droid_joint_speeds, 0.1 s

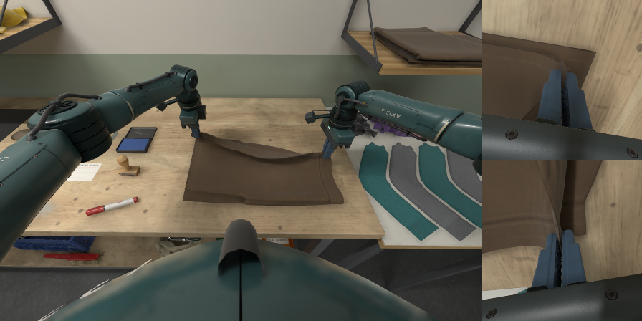R joints 76 40 -87 70 -97 82 -63, 549 -281 712, -4 -1 -100, 100 6 -4, 4. L joints 79 11 -86 38 79 -78 -65, 643 158 721, 8 1 -100, 100 -4 8, 4. Torso joints 504. Base. Head 0 49. Camera 107 0 1183, 66 0 -75, 0 -100 0

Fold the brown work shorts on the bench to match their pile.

[0.13, 0.08, 0.04, 0.20, 0.11, 0.28, 0.14, 0.95, 0.21, 0.21, 0.02, 0.42, 0.16, -0.41, 0.20, 1.00, 0.001, 0.000, 0.000, 0.00, 0.00, 0.00]
